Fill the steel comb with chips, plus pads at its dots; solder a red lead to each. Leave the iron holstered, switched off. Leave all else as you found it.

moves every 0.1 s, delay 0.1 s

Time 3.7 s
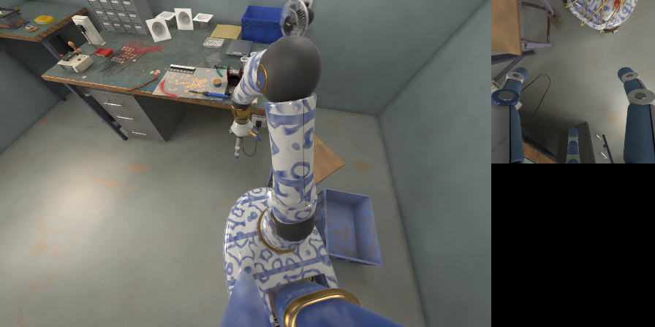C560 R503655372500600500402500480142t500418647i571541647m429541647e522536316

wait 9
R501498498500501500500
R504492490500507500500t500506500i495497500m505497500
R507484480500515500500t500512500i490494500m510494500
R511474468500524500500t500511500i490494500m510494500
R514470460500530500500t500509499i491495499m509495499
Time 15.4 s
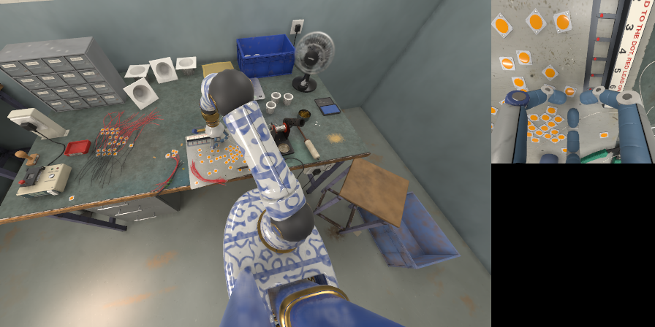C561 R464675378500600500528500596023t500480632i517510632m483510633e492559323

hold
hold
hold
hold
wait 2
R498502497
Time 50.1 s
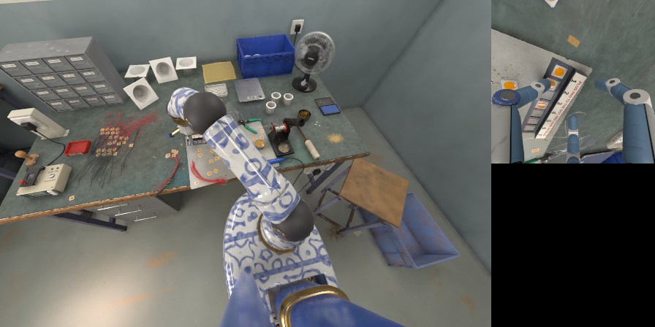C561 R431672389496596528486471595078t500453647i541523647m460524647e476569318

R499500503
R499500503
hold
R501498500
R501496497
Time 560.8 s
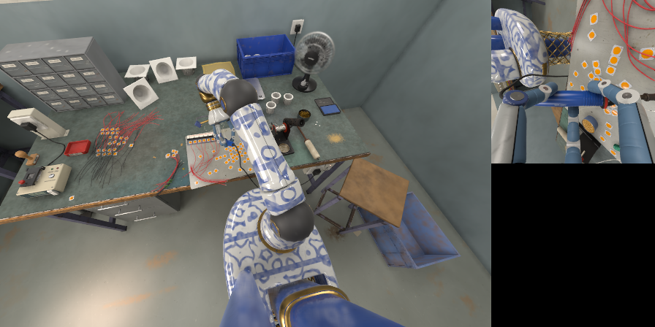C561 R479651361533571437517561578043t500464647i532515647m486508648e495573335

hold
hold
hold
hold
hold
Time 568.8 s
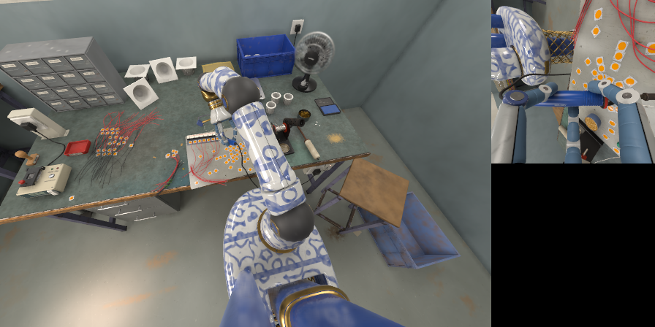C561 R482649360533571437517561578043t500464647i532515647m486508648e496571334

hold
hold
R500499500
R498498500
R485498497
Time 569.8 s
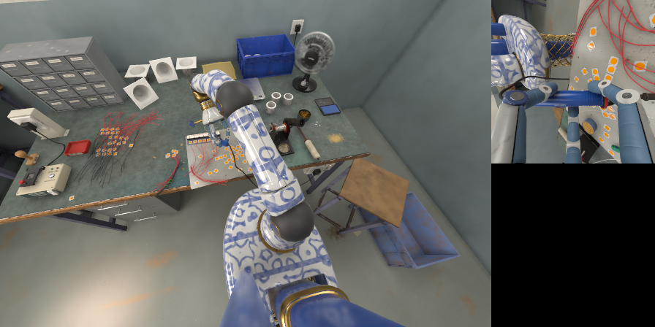C561 R474649359533571437517561578043t500464647i532515647m486509648e493573334

hold
hold
hold
hold
hold
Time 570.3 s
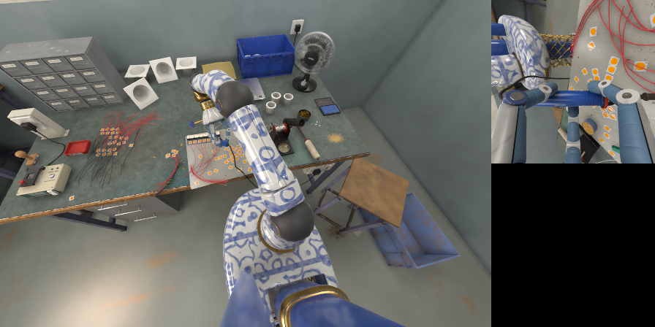C561 R474649359533571437517561578043t500464647i532515647m486509648e493573334

R497500500
R494501500
R495501500
R498501500
hold
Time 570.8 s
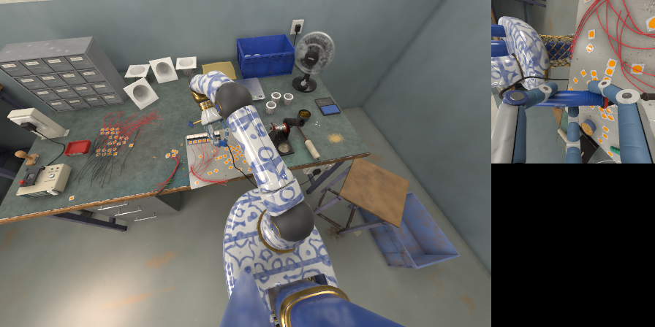C561 R472649359533571437517561578043t500464647i532515647m486509648e492574334

hold
hold
hold
hold
hold
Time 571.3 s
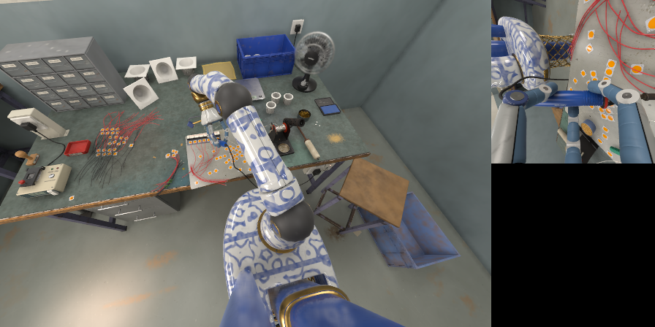C561 R472649359533571437517561578043t500464647i532515647m486509648e492575334

hold
R500501500
R501502501
R502502501
hold
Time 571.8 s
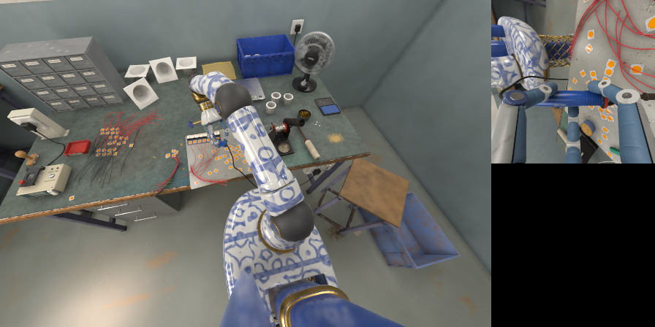C561 R472650359533571437517561578043t500464647i532515647m486509648e492575334

R501500500
R501500501
hold
R501499500
hold
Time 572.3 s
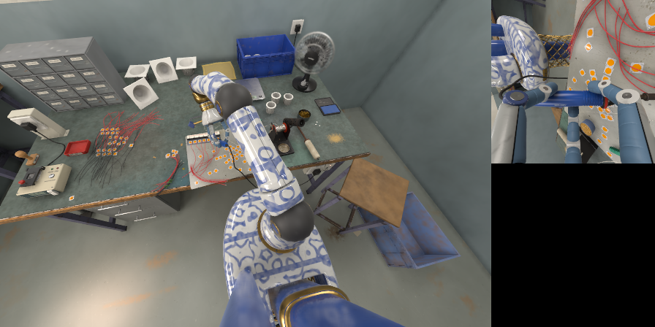C561 R473650360533571437517561578043t500464647i532515647m486508648e492575335

hold
hold
hold
hold
R501500500
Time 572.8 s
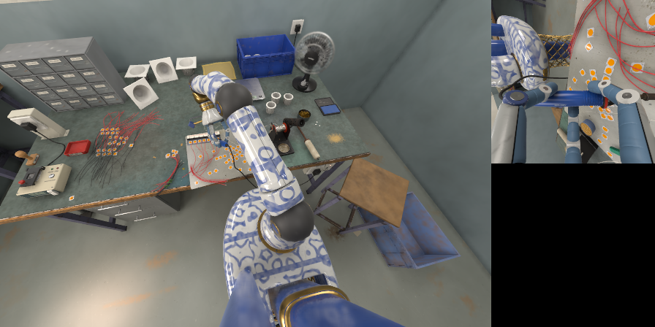C561 R473650359533571437517561578043t500464647i532515647m486508648e492575335

hold
R501500501
hold
hold
hold
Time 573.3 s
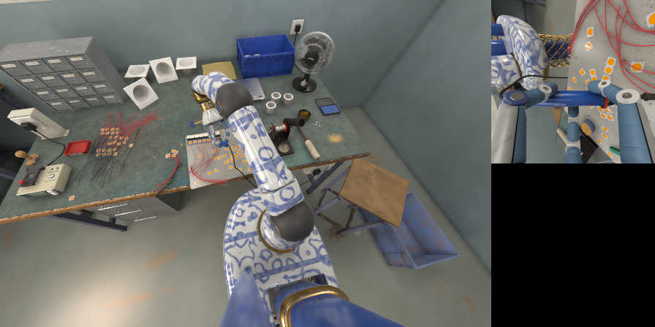C561 R473650360533571437517561578043t500464647i532515647m486508648e492575335

hold
hold
hold
hold
hold
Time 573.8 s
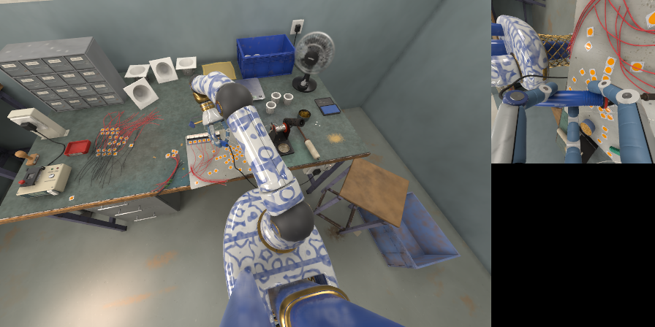C561 R473650360533571437517561578043t500464647i532515647m486508648e492575335

hold
hold
hold
hold
hold
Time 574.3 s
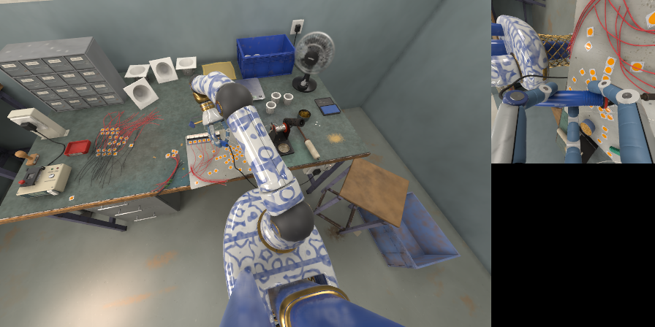C561 R473650360533571437517561578043t500464647i532515647m486508648e492575335

hold
hold
hold
hold
hold
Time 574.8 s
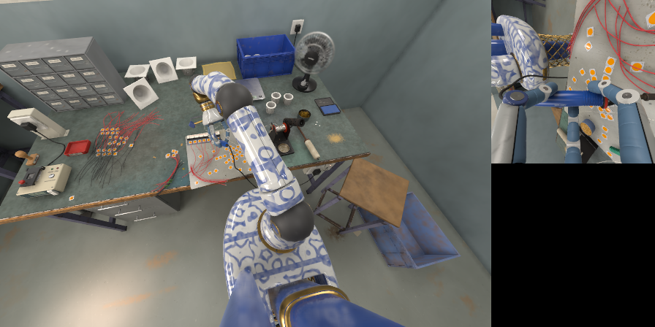C561 R473650360533571437517561578043t500464647i532515647m486508648e492575335

hold
hold
hold
hold
hold
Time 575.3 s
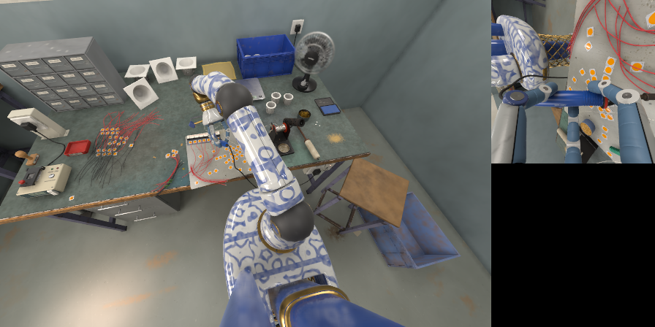C561 R473650360533571437517561578043t500464647i532515647m486508648e492575335

hold
hold
hold
hold
hold
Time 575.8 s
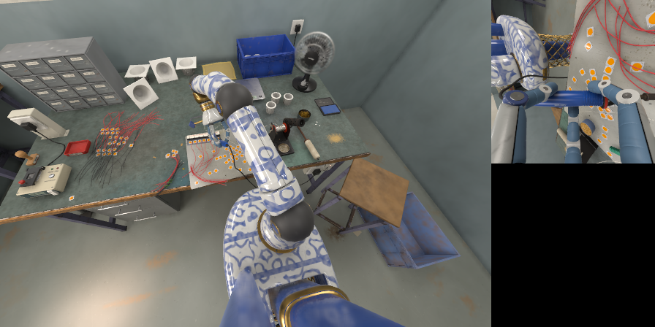C561 R473650360533571437517561578043t500464647i532515647m486508648e492575335

hold
hold
hold
hold
hold
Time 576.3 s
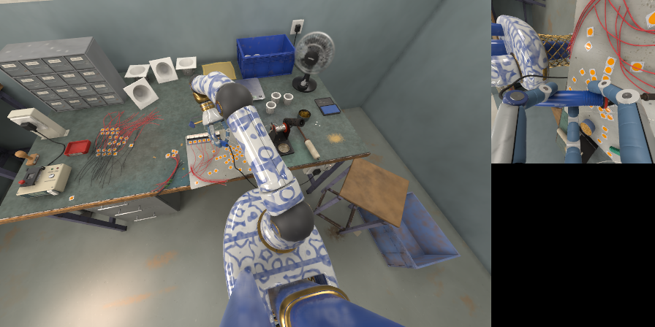C561 R473650360533571437517561578043t500464647i532515647m486508648e492575335

hold
hold
hold
hold
hold
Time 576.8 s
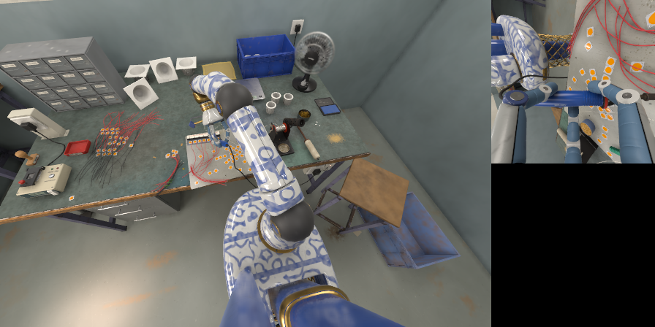C561 R473650360533571437517561578043t500464647i532515647m486508648e492575335

hold
hold
hold
hold
hold
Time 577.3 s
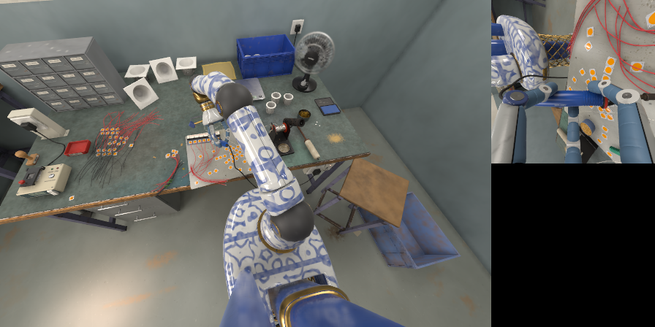C561 R473650360533571437517561578043t500464647i532515647m486508648e492575335

hold
hold
hold
hold
hold
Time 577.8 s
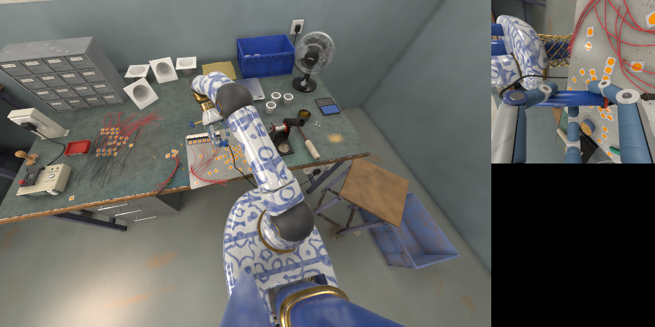C561 R473650360533571437517561578043t500464647i532515647m486508648e492575335

hold
hold
hold
hold
hold
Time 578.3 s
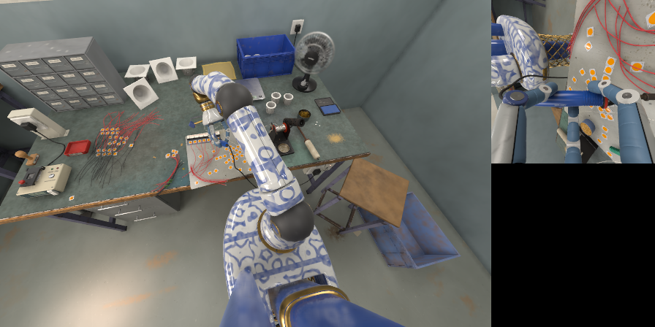C561 R473650360533571437517561578043t500464647i532515647m486508648e492575335

hold
hold
hold
hold
hold
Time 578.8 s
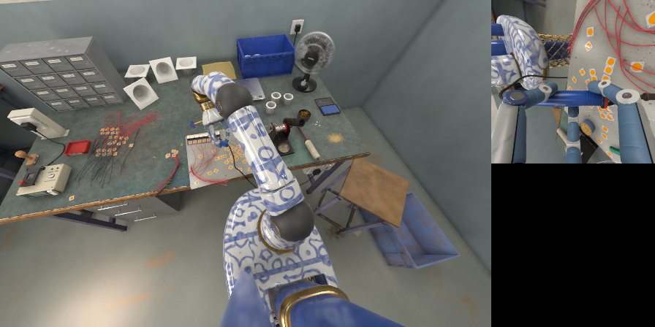C561 R473650360533571437517561578043t500464647i532515647m486508648e492575335

hold
hold
hold
hold
hold
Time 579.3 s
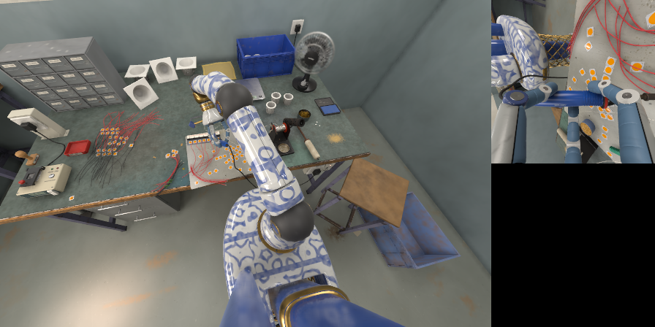C561 R473650360533571437517561578043t500464647i532515647m486508648e492575335

hold
hold
hold
hold
hold
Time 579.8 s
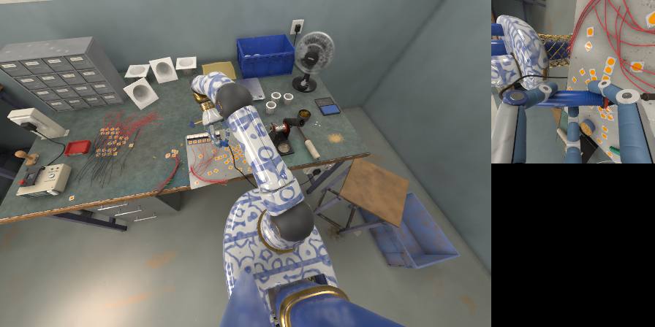C561 R473650360533571437517561578043t500464647i532515647m486508648e492575335

hold
hold
hold
hold
hold
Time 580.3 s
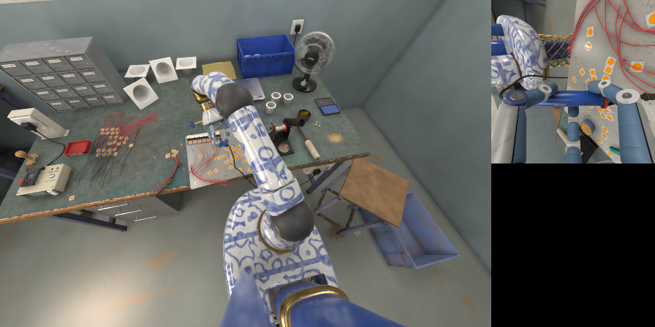C561 R473650360533571437517561578043t500464647i532515647m486508648e492575335

hold
hold
hold
hold
hold
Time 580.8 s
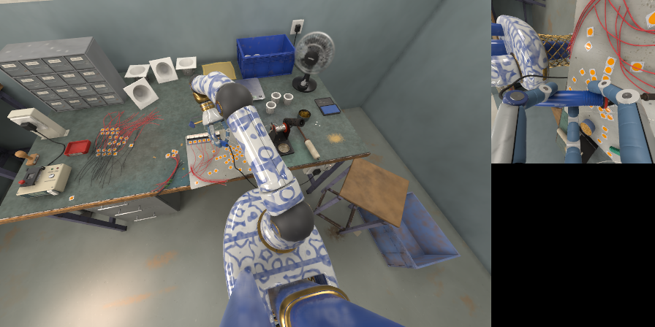C561 R473650360533571437517561578043t500464647i532515647m486508648e492575335

hold
hold
hold
hold
hold
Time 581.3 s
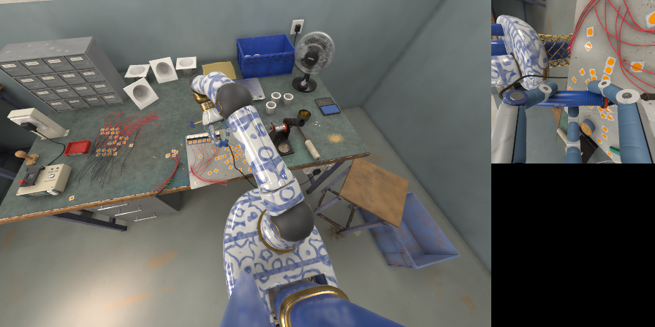C561 R473650360533571437517561578043t500464647i532515647m486508648e492575335

hold
hold
hold
hold
hold
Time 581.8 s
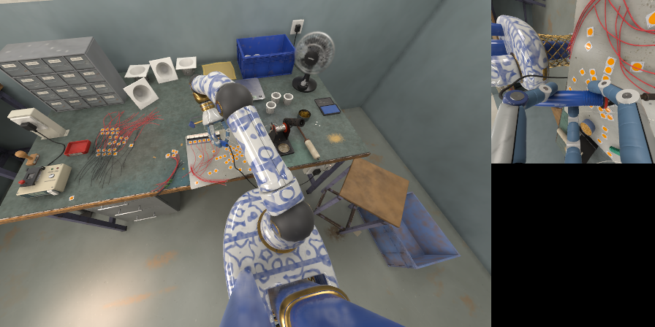C561 R473650360533571437517561578043t500464647i532515647m486508648e492575335

R500499500
R500498500
R500496500
R501495500
R505496498
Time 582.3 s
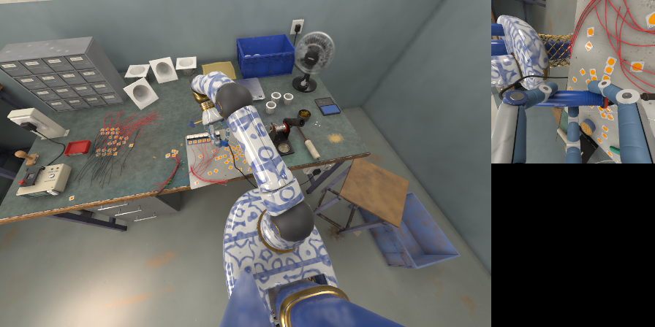C561 R473650360533571437517561578043t500464647i532515647m486509648e492575335

R509498496
R507499496
R503499499
hold
hold
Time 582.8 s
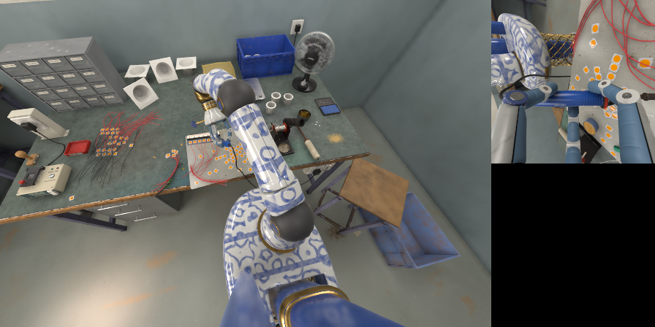C561 R476649359533571437517561578043t500464647i532515647m486508648e493572334

hold
hold
hold
hold
hold
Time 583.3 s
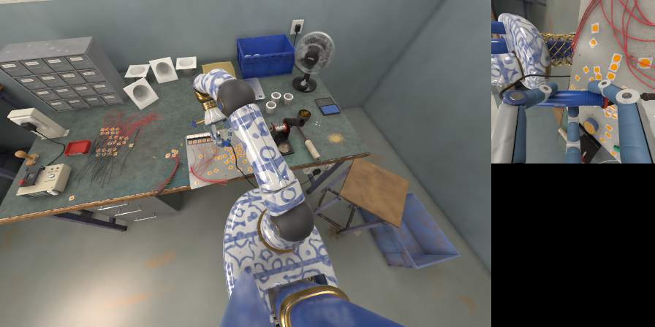C561 R476649359533571437517561578043t500464647i532515647m486508648e493572334

R500498500
R501498500
R508498503
R515500506
R513502505
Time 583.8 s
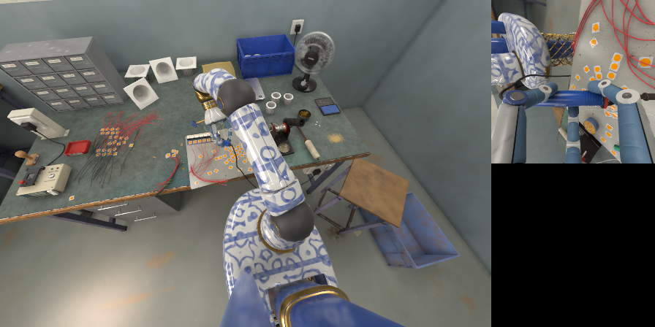C561 R477648359533571437517561578043t500464647i532515647m486509648e494572334

R506503502
R501502500
hold
hold
hold
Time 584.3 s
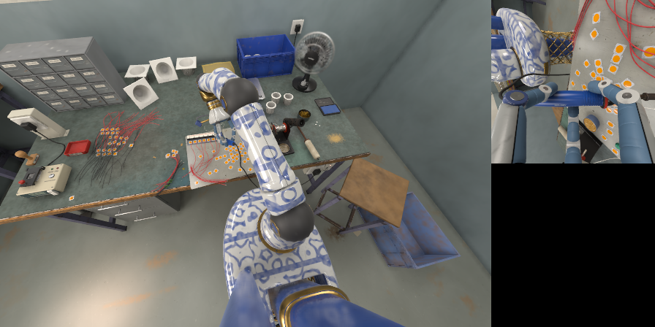C561 R480649360533571437517561577043t500464647i532515647m486508648e495572335

hold
hold
hold
R500501501
R500502501
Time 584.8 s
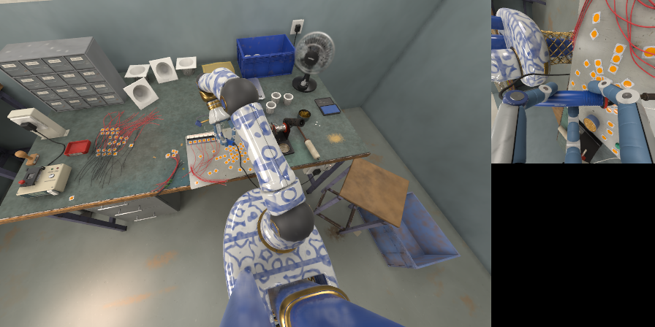C561 R480649360533571437517561578043t500464647i532515647m486508648e495572335

R500501501
R499500500
hold
hold
hold
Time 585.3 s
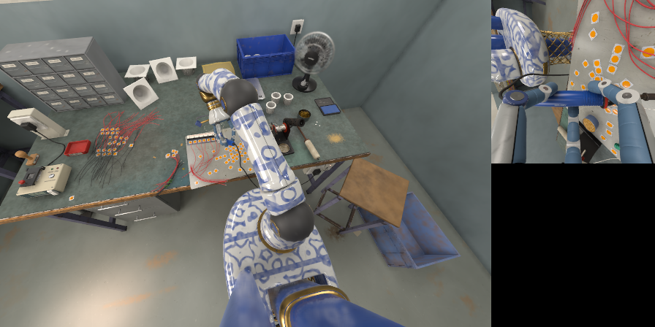C561 R480650361533571437517561578043t500464647i532515647m486508648e495572335

R500499500
hold
hold
R500498500
R500497500
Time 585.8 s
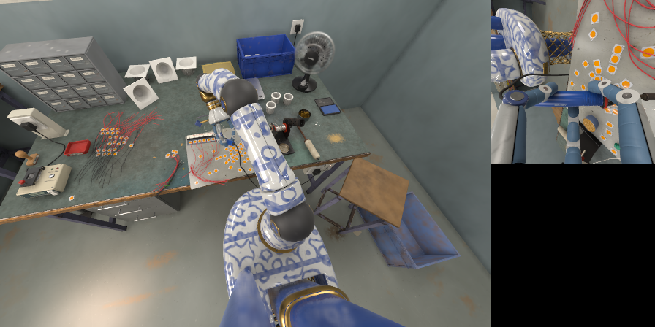C561 R480650361533571437517561578043t500464647i532515647m486508648e495572335

hold
hold
hold
hold
hold
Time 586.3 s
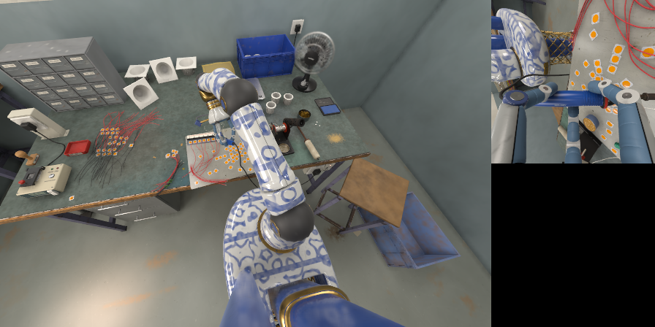C561 R480649361533571437517561578043t500464647i532515647m486509648e495572335

hold
hold
hold
R499499499
hold
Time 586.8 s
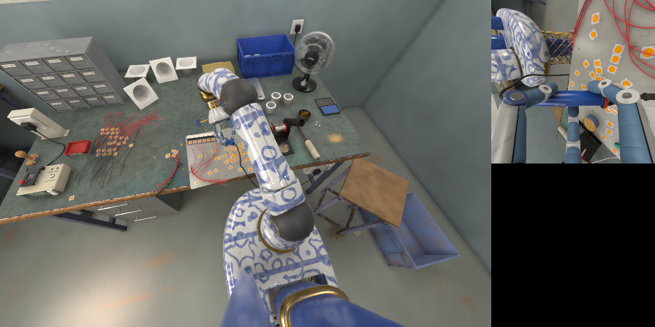C561 R480649361533571437517561578043t500464647i532515647m486508648e495572335

hold
hold
hold
hold
hold
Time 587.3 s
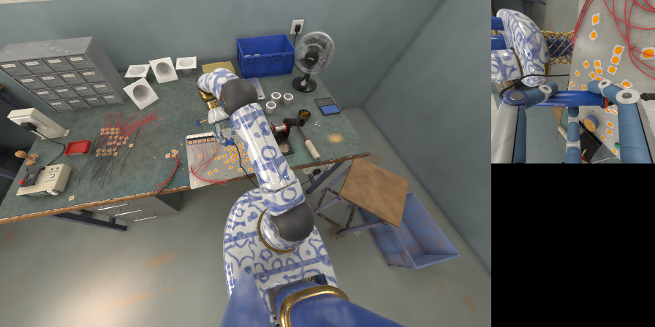C561 R480649360533571437517561578043t500464647i532515647m486509648e495572335

hold
R500501500
hold
hold
hold
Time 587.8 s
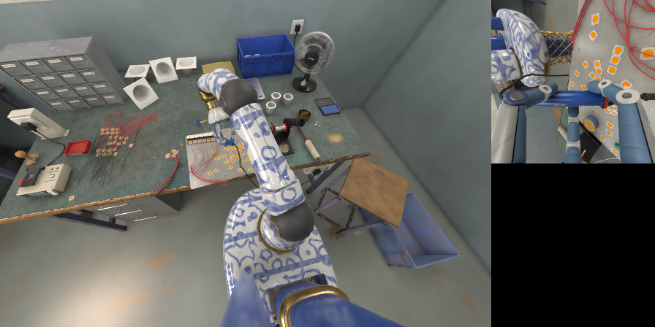C561 R480650360533571437517561578043t500464647i532515647m486509648e495572335

hold
hold
hold
hold
hold
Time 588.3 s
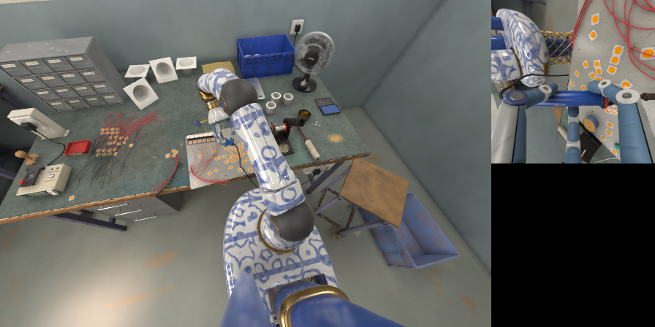C561 R479650360533571437517561578043t500464647i532515647m486508648e495572335

R500500500
R501501500
hold
hold
hold
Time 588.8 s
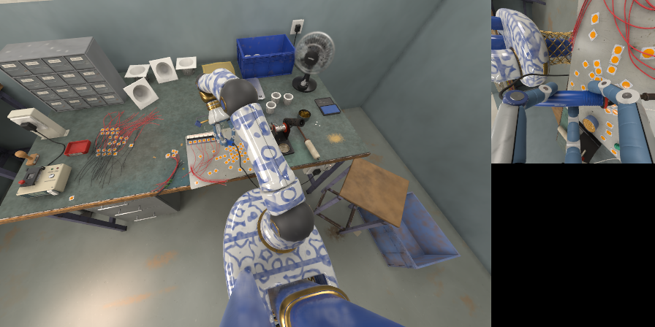C561 R480650360533571437517561578043t500464647i532515647m486509648e495572335

hold
hold
hold
hold
R500500500
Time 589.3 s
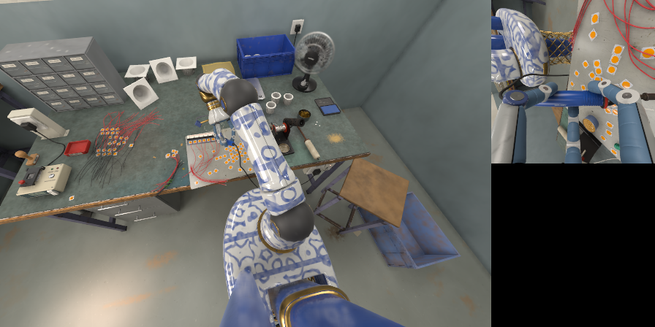C561 R480650360533571437517561578043t500464647i532515647m486509648e495572335

hold
hold
R500500500
hold
hold
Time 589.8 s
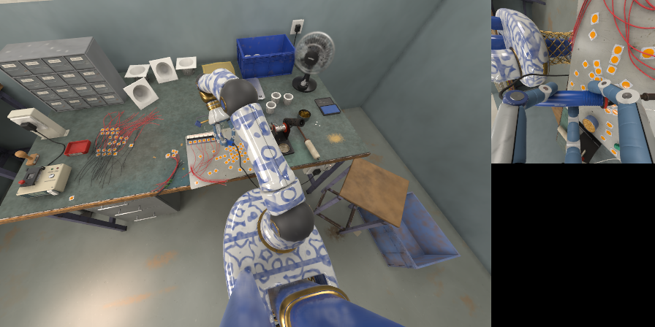C561 R480650361533571437517561578043t500464647i532515647m486508648e495572335

hold
hold
hold
hold
R500500499
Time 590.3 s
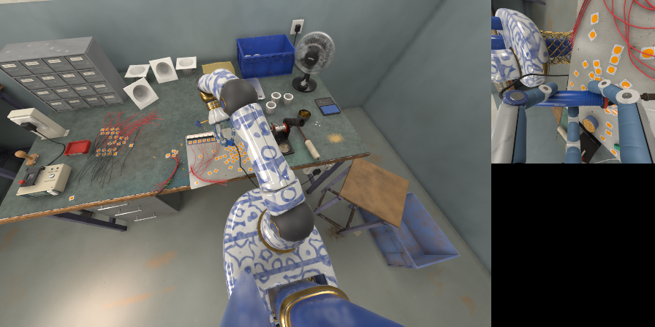C561 R480650361533571437517561578043t500464647i532515647m486508648e495572335

hold
hold
hold
hold
hold
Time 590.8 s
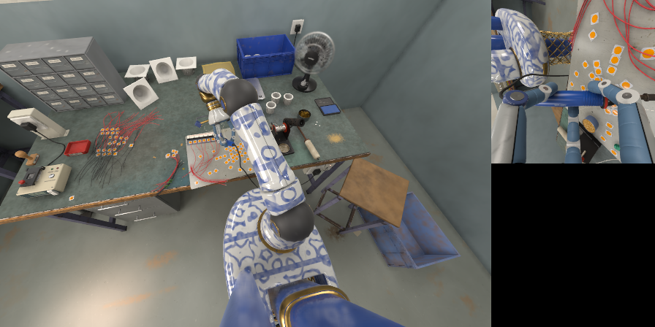C561 R480650360533571437517561578043t500464647i532515647m486508648e495572335

hold
hold
hold
hold
hold
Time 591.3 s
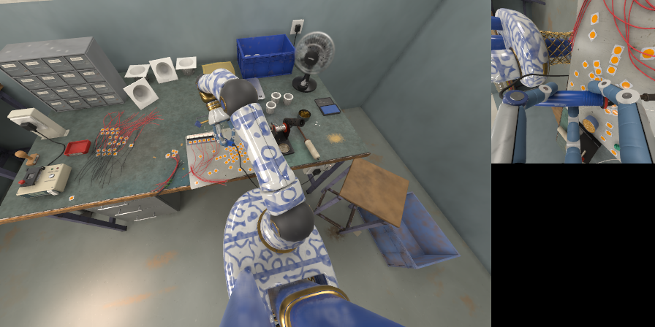C561 R480650360533571437517561578043t500464647i532515647m486508648e495572335

hold
hold
hold
hold
hold
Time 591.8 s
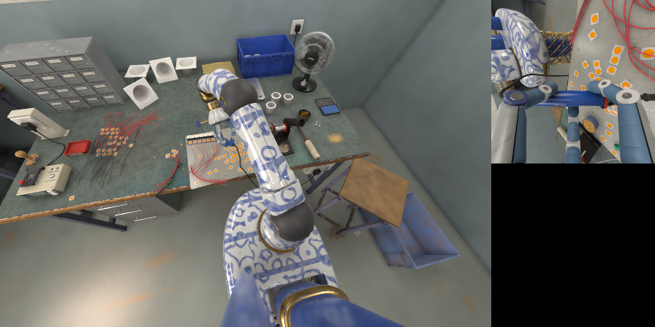C561 R480650360533571437517561578043t500464647i532515647m486508648e495572335

hold
hold
hold
hold
R500497500
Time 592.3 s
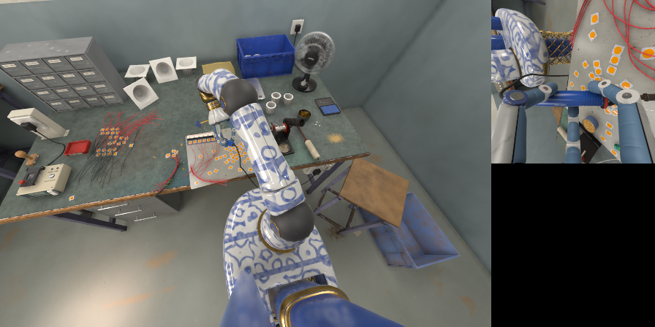C561 R480650360533571437517561578043t500464647i532515647m486508648e495572335

R501495500
R502494499
R504495499
hold
hold
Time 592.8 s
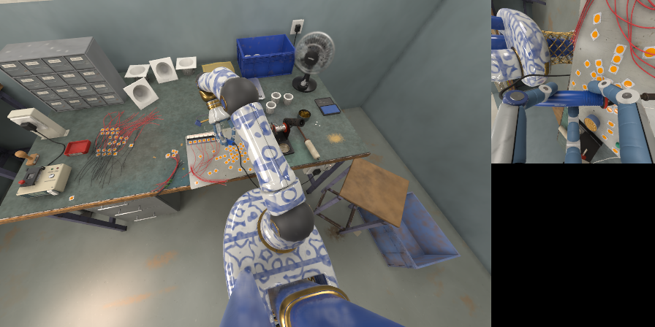C561 R480648360533571437517561578043t500464647i532515647m486509648e496571334

hold
hold
hold
hold
hold
